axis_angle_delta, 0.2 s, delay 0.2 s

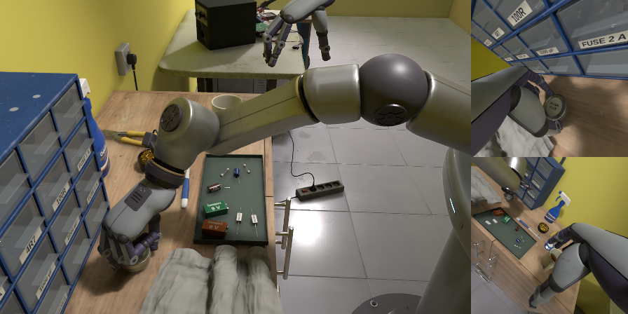R 517 0 239, 0 0 -100, 88 47 0, 106, tips 16 -12 136, 28 115 137, 5 116 138, -18 116 134. L 700 452 27, 1 2 -100, -45 -89 -3, 27, tips 16 -16 137, 26 -85 138, 6 -34 93, -11 -29 83. Camera 394 842 565, 25 -78 -58, -95 -30 0

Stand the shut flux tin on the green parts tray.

left position: -0.2 -0.5 3.2; gripper: 1.1; thumb: 0.2 -1.3 -0.2; index: -0.1 1.3 -0.2; middle: 0.0 0.2 -0.8; ring: 0.0 0.2 -0.8
